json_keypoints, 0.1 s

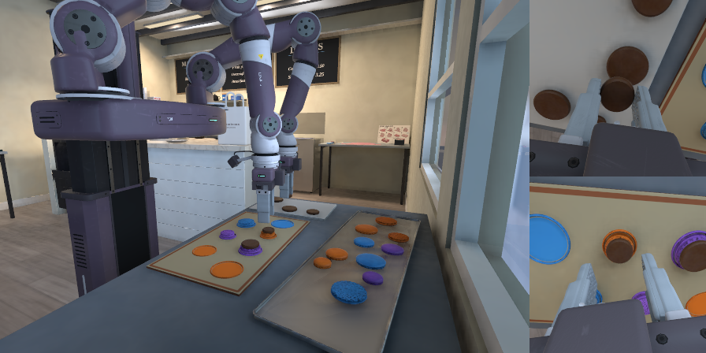R 310 51 62, 0 1 -100, 17 -98 -1, 49. L 293 279 63, 0 0 -100, 0 -100 0, 35. Base. Camera 556 -580 285, -36 91 -18, 93 37 0
{"right": {"points": [309.9, 49.8, 181.9, 304.0, 84.9, 62.2, 316.0, 17.0, 61.5]}, "left": {"points": [293.3, 278.9, 183.3, 293.2, 251.7, 63.3, 293.1, 306.7, 63.4]}, "base": [0.0, 0.0, 0.000]}

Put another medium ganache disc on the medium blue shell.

{"right": {"points": [354.0, 20.7, 181.9, 345.8, 54.7, 62.0, 364.2, -11.7, 61.7]}, "left": {"points": [275.2, 231.0, 183.5, 275.3, 203.4, 63.6, 275.1, 257.6, 63.4]}}
